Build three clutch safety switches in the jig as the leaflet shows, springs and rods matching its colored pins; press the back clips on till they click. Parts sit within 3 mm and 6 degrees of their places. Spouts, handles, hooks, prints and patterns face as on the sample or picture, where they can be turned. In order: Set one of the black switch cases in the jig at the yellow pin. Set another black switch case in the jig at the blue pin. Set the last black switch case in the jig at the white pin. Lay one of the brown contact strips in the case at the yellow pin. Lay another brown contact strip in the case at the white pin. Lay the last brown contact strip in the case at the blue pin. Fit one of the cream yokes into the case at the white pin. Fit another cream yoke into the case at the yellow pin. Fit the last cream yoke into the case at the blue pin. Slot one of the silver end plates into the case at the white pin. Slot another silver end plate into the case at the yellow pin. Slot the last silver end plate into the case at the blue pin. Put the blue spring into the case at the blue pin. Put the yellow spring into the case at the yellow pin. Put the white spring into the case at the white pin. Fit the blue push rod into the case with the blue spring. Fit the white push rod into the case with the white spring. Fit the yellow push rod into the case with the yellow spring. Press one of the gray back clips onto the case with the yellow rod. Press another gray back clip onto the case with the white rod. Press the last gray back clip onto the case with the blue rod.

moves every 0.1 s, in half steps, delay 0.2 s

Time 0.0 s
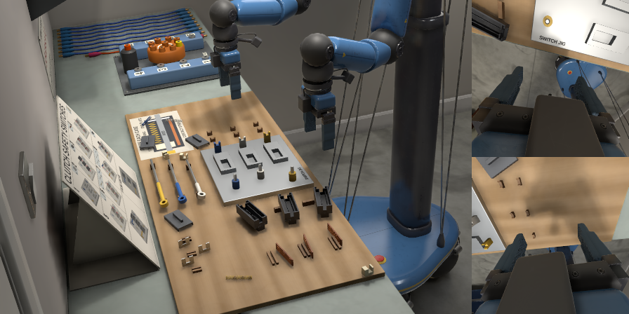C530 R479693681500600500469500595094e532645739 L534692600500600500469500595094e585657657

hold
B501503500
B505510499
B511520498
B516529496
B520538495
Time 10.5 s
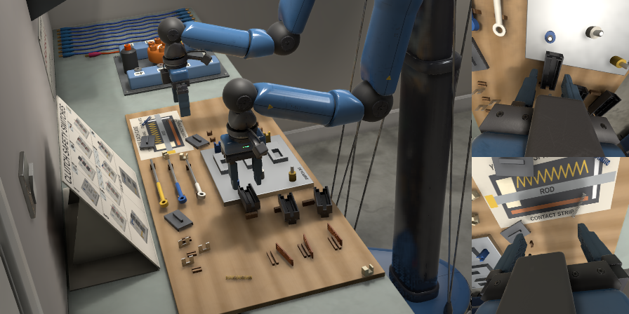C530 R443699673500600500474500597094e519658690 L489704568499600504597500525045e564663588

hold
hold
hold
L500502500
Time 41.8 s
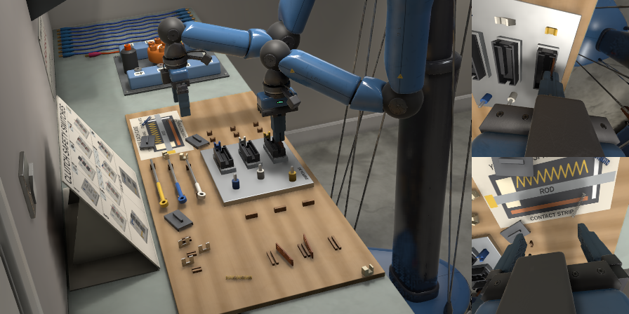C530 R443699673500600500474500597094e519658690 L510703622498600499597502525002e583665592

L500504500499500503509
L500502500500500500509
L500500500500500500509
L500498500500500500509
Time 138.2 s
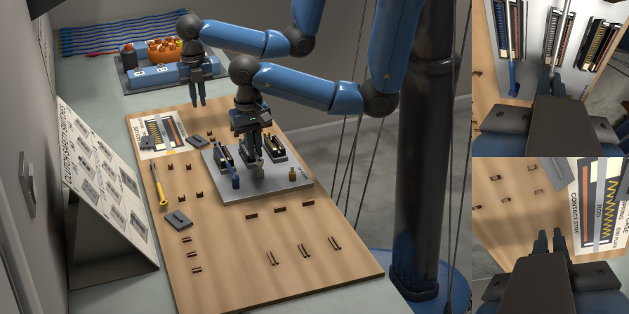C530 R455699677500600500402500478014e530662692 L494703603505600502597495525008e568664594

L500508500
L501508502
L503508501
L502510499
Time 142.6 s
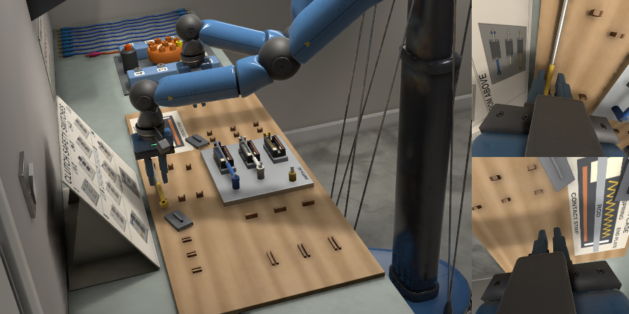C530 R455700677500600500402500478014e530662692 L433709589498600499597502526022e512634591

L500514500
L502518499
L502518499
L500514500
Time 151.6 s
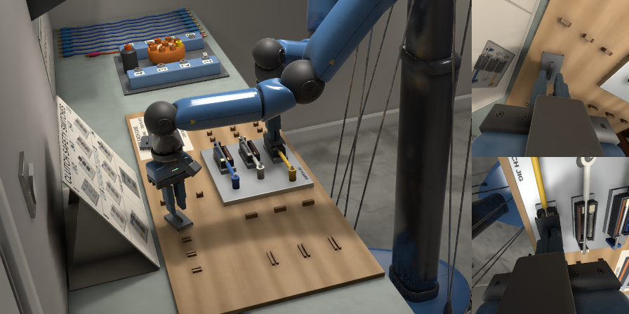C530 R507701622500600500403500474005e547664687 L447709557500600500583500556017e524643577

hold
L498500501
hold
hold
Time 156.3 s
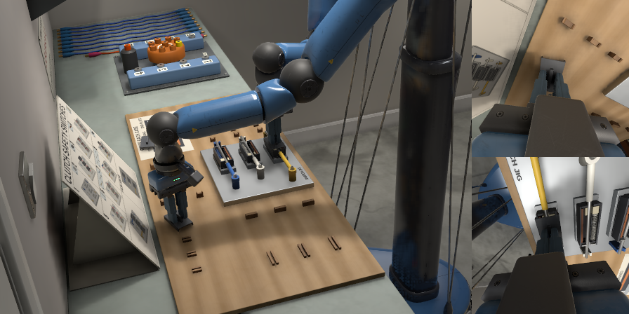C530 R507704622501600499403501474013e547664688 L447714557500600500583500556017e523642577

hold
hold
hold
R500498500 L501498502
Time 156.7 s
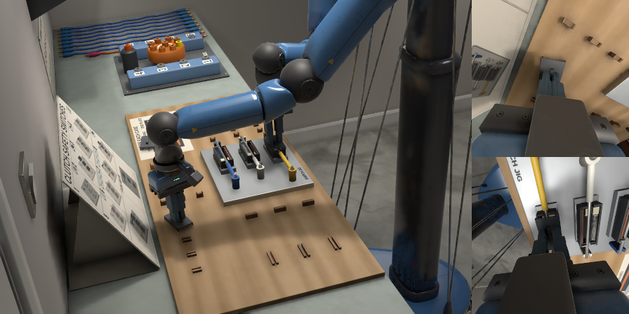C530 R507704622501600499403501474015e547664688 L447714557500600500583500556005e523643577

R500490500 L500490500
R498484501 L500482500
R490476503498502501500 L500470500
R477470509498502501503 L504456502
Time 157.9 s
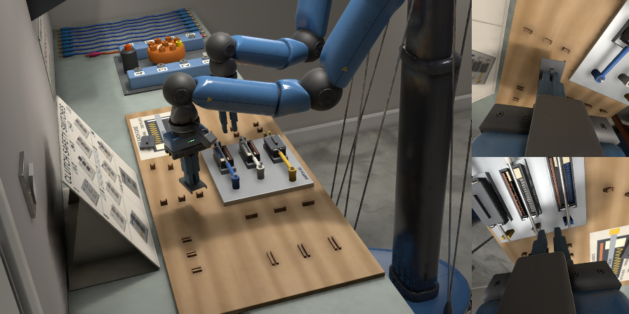C530 R471699635501600499402501483016e533661682 L460698576500600499588501547005e538654587

R384510544501508502500 L574500605502516499500
R383512542501508502500 L573502603502518499500
R381512543501508502500 L572504601501518497500
R383510542501508502500 L566506595501516497500
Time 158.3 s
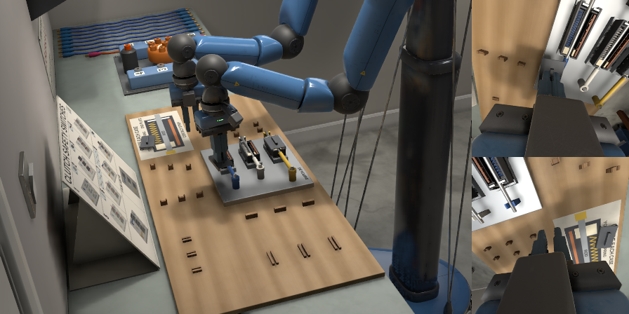C530 R446702645501600500401501488016e516655679 L477698598499600499593501536005e554661594

R394514538501506502500 L556510578502512499500
R410518533501506502500 L541512557502508499500
R434522523 L525512534
R459524513 L511510514500502500500
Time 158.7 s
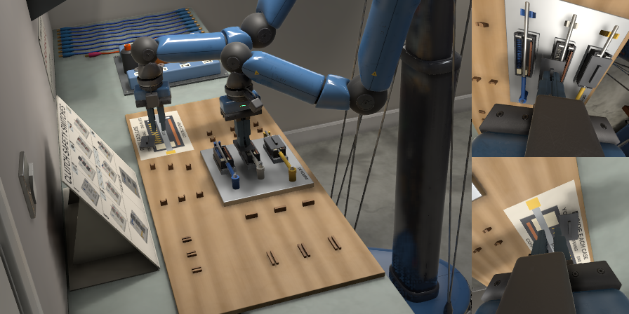C530 R423705654501600500400501494016e498644679 L489699615500600499596500527005e563663597

R481520504499502503500 L503506505
R496512500
R502506499
hold
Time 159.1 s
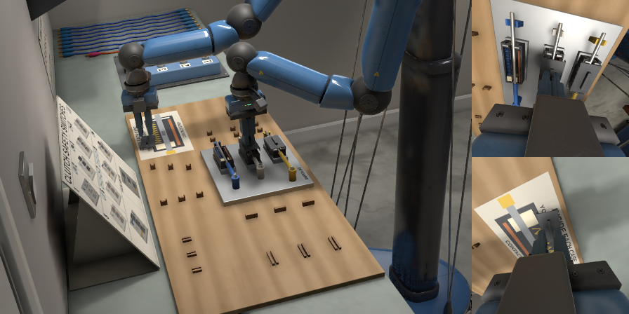C530 R417710656500600500400500495016e493640679 L490701617500600499597500526005e565663597

hold
hold
L499502498503500501500
hold
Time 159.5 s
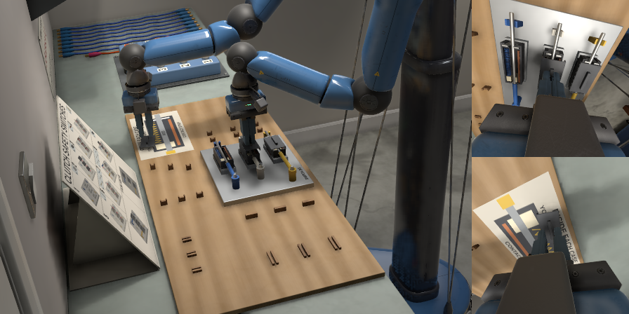C530 R417710656500600500400500495016e493640679 L490701617500600499597500526005e565663597

L500506500503500501500
L501510502503502501500
R500500500 L502512499
L502514499
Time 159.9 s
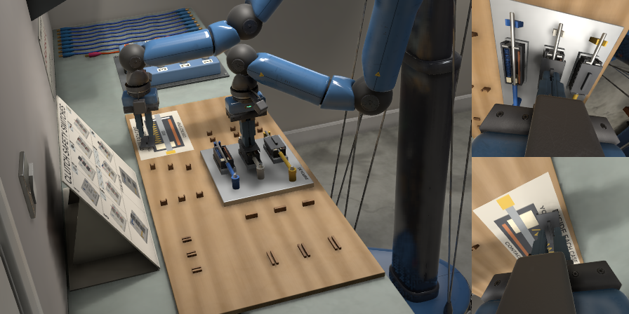C530 R417710656500600500400500495016e493640679 L490702617500600502597500525005e565663597

L500516500
L500518500
L500522500
L502526499
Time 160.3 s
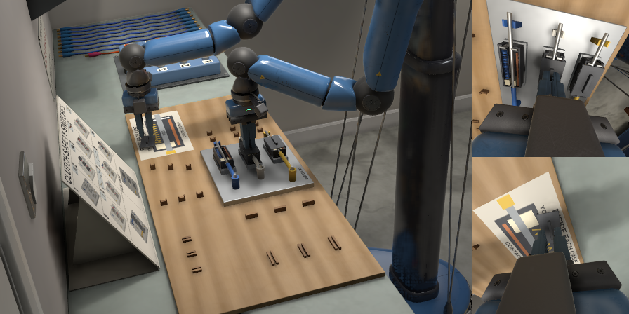C530 R418710656500600500400500495016e493640679 L490704617499600501597500525005e566663597

hold
hold
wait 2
L502514499
L502504499
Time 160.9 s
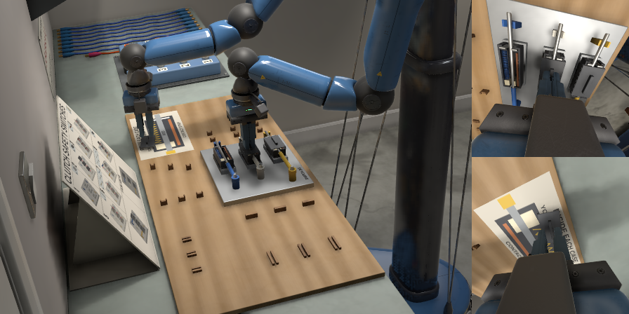C530 R418710656500600500400500495016e493640679 L490704617499600501597501525005e566663597

L502498499
L502494499
hold
hold
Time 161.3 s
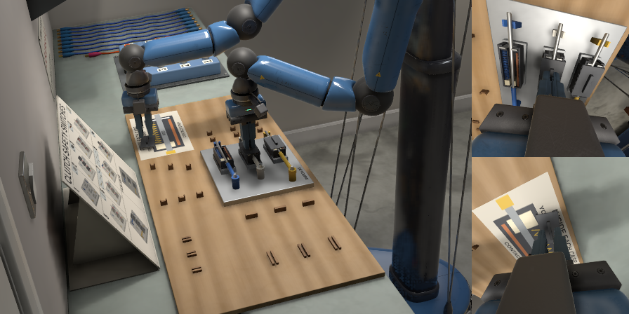C530 R417710656500600500400500495016e493640679 L490703617500600502597500525005e566664597

hold
L500498500
hold
R500504500
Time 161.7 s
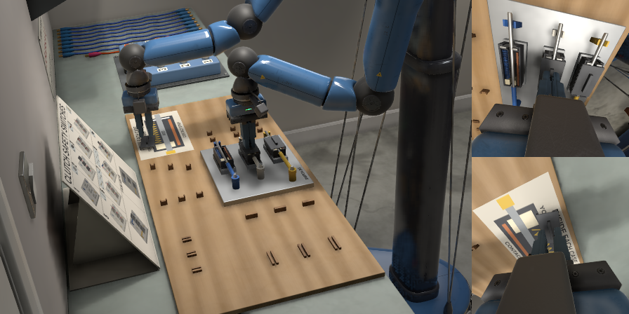C530 R417710656500600500400500495016e493640679 L490703617499600502597500525005e566663596

R502508499
R502514499
R500518500
R500516500 L502502499
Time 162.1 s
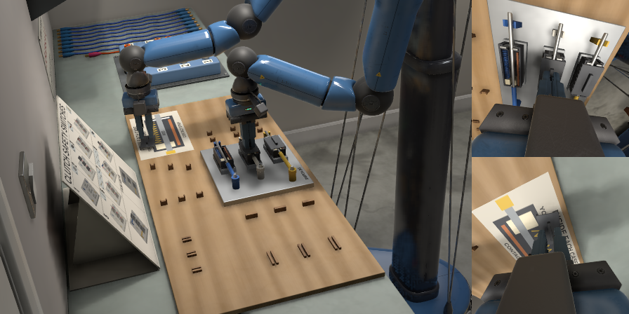C530 R417712656500600500400500495016e493640679 L490703617500600502597500525005e566663597

R500510500500498500484 L502504499500498500510
L502504499500498500508
R500500500
hold
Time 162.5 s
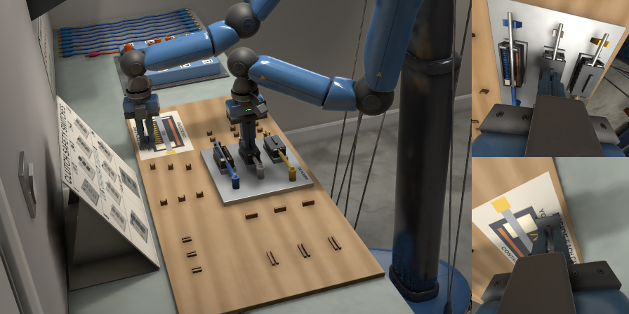C530 R417714656500600500400500494016e492639678 L490704617499600502597500526005e566663596

hold
hold
hold
hold
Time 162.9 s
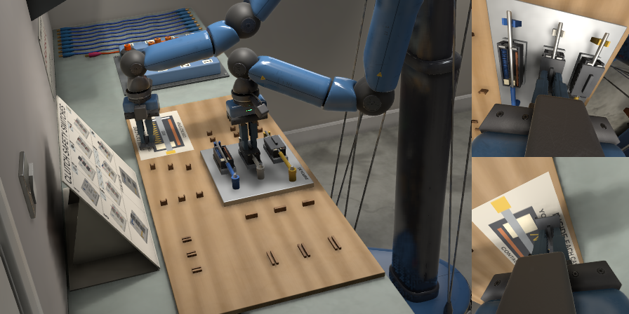C530 R417714656500600500400500494005e492639678 L490704617499600502597500526013e566663596

hold
L500498500
R502498499 L500496500
R502490499 L500492500
R502482499 L501486497
R510474494 L508480481
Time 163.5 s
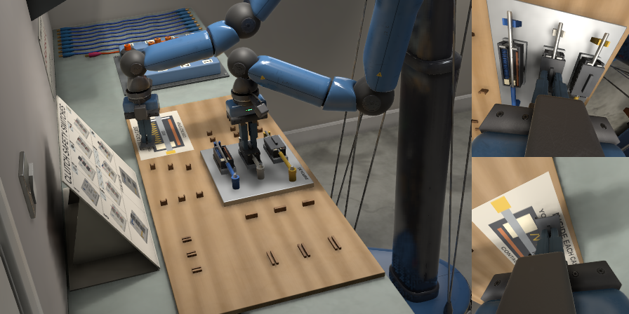C530 R417713655500600500400500494005e492639678 L490703617499600502597500526013e566663596

R523466484500498500500 L514476461
R545462466500496500500 L524480435499500503500
R567466448502492499500 L530486410499500505500
R586472434502490499500 L537494394
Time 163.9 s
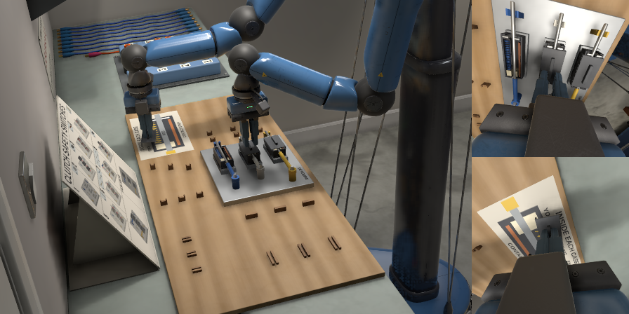C530 R421708653500600500400500493005e498644678 L492699611499600502597500526013e569664595

R597478425500490500500 L540498388499498503500
R601482423499488498500 L539498386497498502500
R601482423499488498500 L536498385
R601482423499488498500 L536500385496500500500
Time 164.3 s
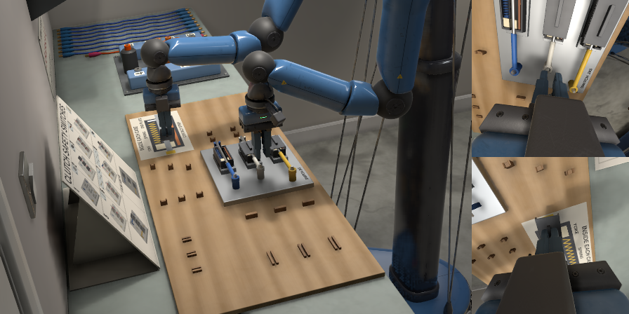C530 R440702638499600500401499486005e512652674 L500697587496600502596503527013e579665592

R599484424499488498500 L538500384496498500500
R593490430499490498500 L540498383496498500500
R581496440501492497500 L538498384495498499500
R558506456501494497500 L538498384
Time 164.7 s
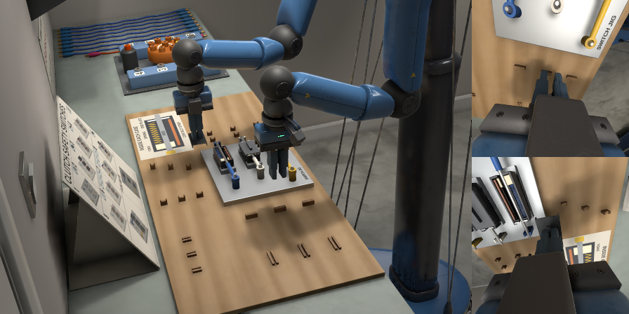C530 R464698620500600500403500476005e523656671 L510697559495600500596505528013e580665592

R536514471500496500500 L537498382496500498500
R517516485 L534500386
R504514495 L534502393498498497500
L528506414500498496500
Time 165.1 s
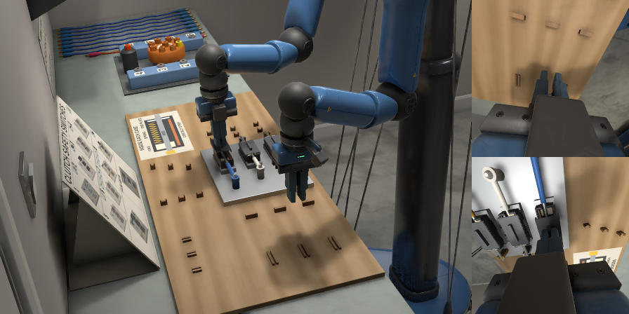C530 R473700613500600501404500473005e527657670 L517697537496600498596504528013e575664587

L519510435501500495500
L511510461502500496500
L504508484
L501504497499500498500
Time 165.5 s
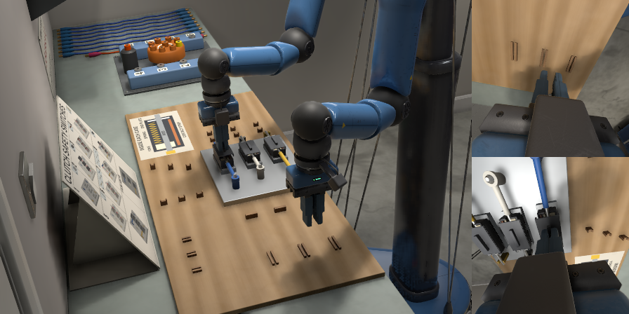C530 R473701612500600500404500473005e527657670 L523699519499600500596501529013e570663579

L500500500
hold
hold
R500502500
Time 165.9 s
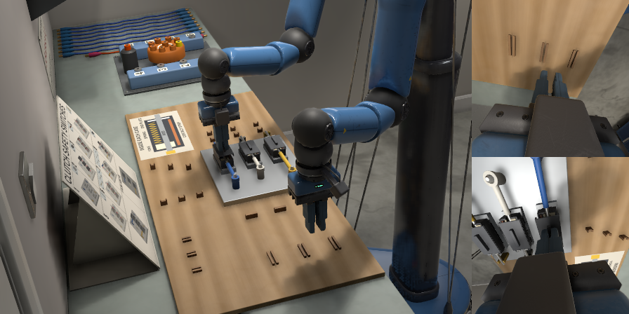C530 R473701613500600500404500473005e527657670 L523699519500600500596500529013e570663579

R498506501
R499510503
R501510502
R500512500498498501500
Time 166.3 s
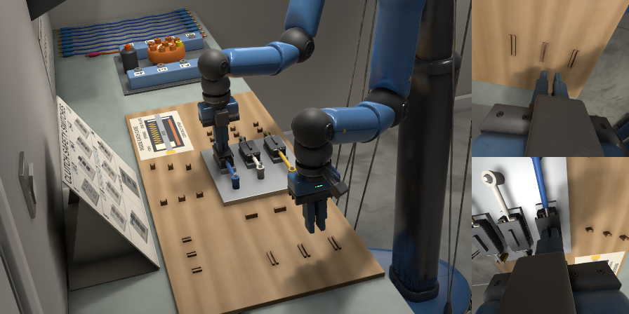C530 R473703613500600501404500473005e527657670 L523699518500600500596500529013e570663579

R500514500
R501516502500500500500
R501522502
R501526502
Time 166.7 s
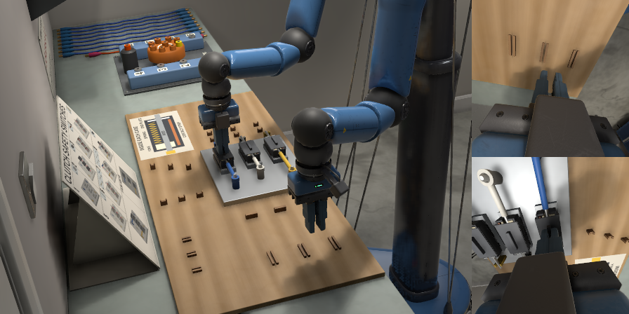C530 R473704613500600500404500473005e527657670 L523699519500600499596500529013e570663579

R501528502
R501528502
hold
hold
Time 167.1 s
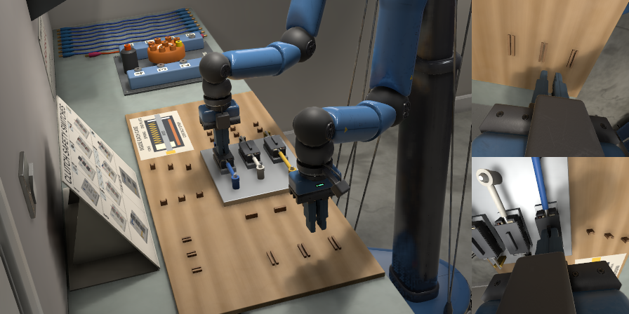C530 R473704613499600500404499473005e527657670 L523699519500600499596500529013e570663579

R500516500
R500506500
R500500500
R500496500
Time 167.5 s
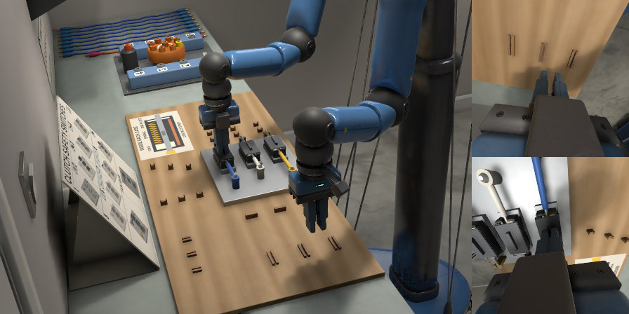C530 R473704613500600500404500473005e527657670 L523700519500600500596500529013e570663579

hold
hold
hold
R500498500
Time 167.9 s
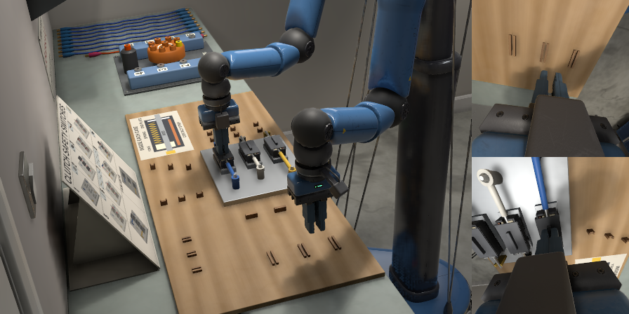C530 R473704613500600500404500473005e527657670 L523699518500600500596500529013e570663579

hold
hold
R500502500
R500504500500500500510
R500504500500500500508
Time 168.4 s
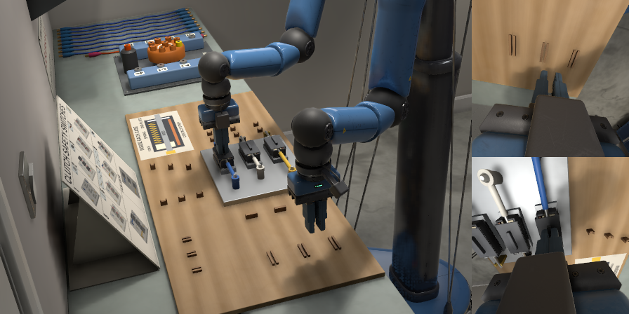C530 R473704613500600500404500473005e527657670 L523699518500600500596500529013e570663579

hold
hold
hold
hold
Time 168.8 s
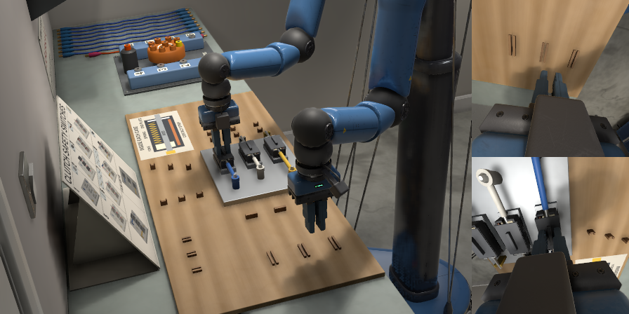C530 R473704613500600500404500473013e527657670 L523699519500600500596500529013e570663579

R500498500
R501492502
R499484505
R494478522
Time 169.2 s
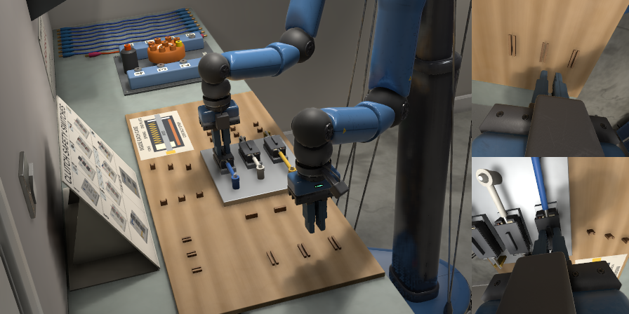C530 R473704613500600500404500473013e527657670 L523699519500600500596500529013e570663579

R488476542500502500517
R479480571
R473484595500502500500
R469490612
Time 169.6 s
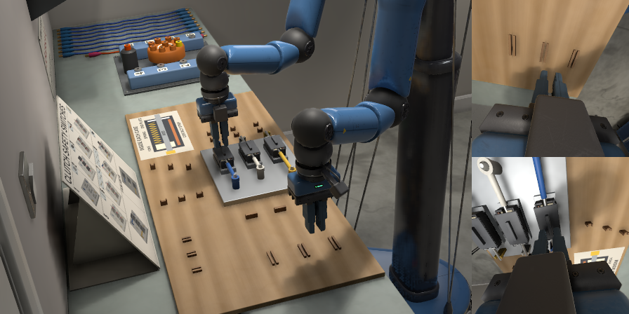C530 R470699622500600500404500474013e528658674 L523700518500600500596500529013e570663579

R468492617500502500500
R466494618501504502500
R465496621
R466496618501502502500
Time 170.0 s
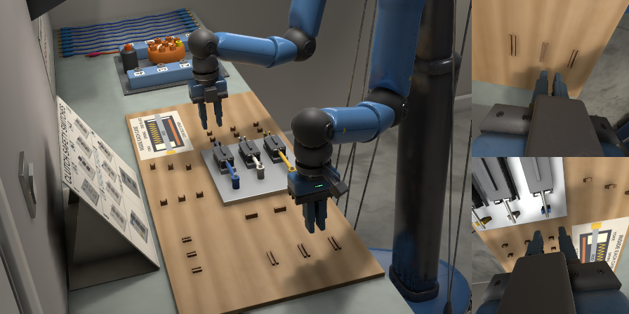C530 R464697644500600499403500475030e530661685 L523699519500600500596500529013e570663579

R466498611499502503500
R473504591501502502500
R480508568503502498500
R489508539
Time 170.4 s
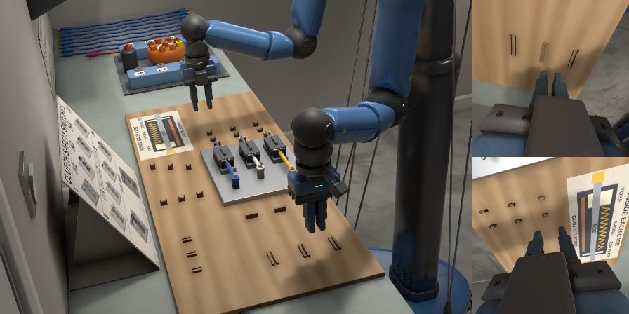C530 R457697671499600499403499477030e531662691 L523699519500600500596500529013e570663579

R495508515
R499504503502500499500
hold
R500500500
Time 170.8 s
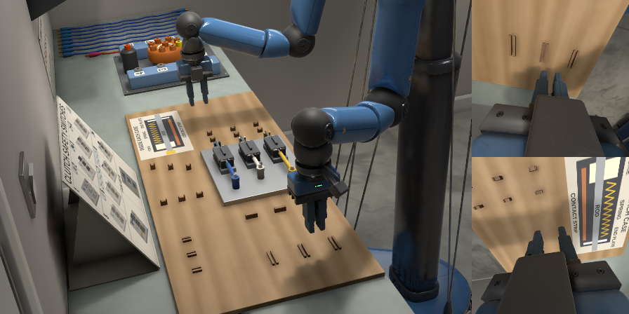C530 R455698677500600500403500477030e530662692 L523699518500600500596500529013e570663579

hold
R500500500500500500540 L500498500500500500540
R500500500500500500540 L500498500500500500540
R500500500500500500540 L500500500500500500540
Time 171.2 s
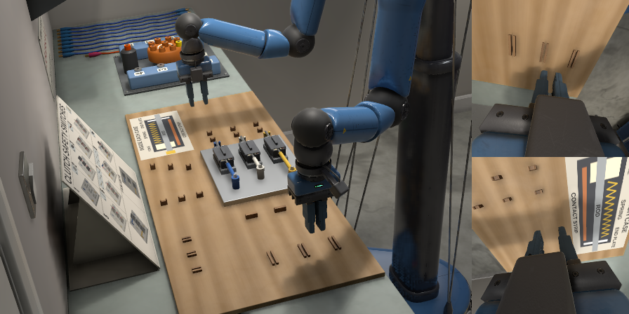C530 R455698677501600500403501477030e530662692 L523699519500600500596500529013e570663579

R500498500500500500540 L500500500500500500540
R500498500500500500540 L501500502500500500540
R500500500500500500540 L501500502500500500540
R501500502500500500533 L500500500500500500540
L500498500500500500536
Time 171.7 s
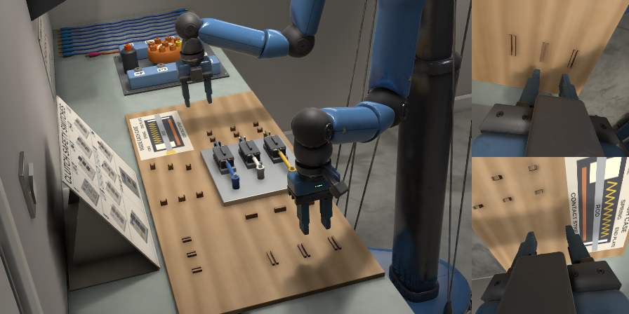C530 R455698677501600500403501477068e530662692 L523699519500600500596500529051e570663579

hold
L502500499
hold
L500500500
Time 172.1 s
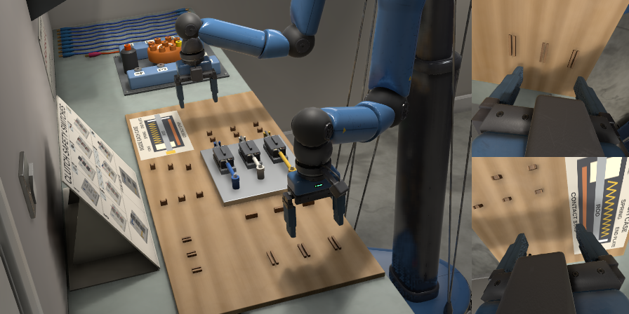C530 R455698677501600500403501477094e530662692 L523699519500600500596500529094e570663579

hold
hold
hold
hold
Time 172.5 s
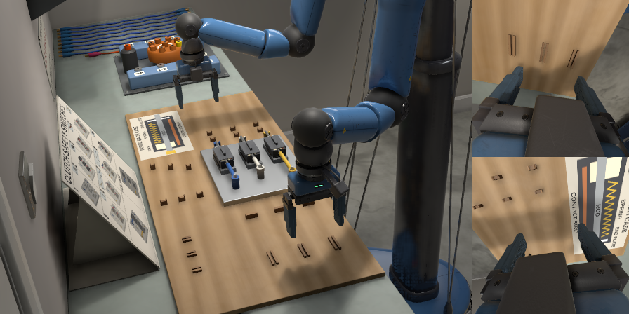C530 R455698677501600500403501477094e530662692 L523699519500600500596500529094e570663579

hold
hold
hold
hold
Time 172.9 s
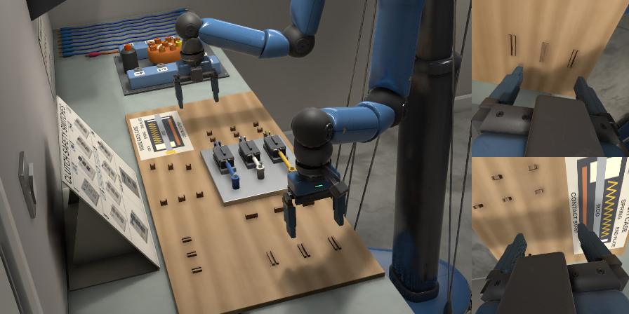C530 R455698677501600500403501477094e530662692 L523699519500600500596500529094e570663579

done
